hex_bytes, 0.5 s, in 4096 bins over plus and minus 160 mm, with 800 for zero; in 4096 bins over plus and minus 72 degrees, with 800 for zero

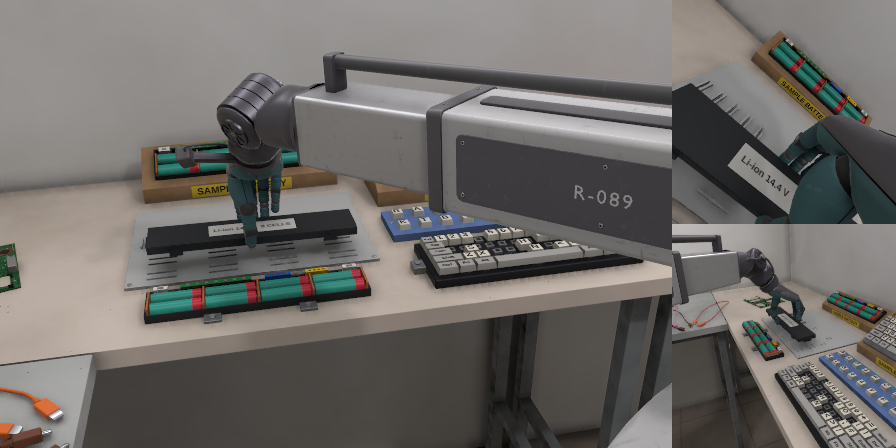R -140 450 909, 0 100 0, -20 0 98, 53, tips 15 12 123, 21 81 123, 4 81 123, -12 81 119, -28 75 108. Base. Camera 494, -2 44 90, 100 4 0

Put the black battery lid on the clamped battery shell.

83C3878797F080482695A7FF80B80080780580E7FD80480280781A806800800800800800800
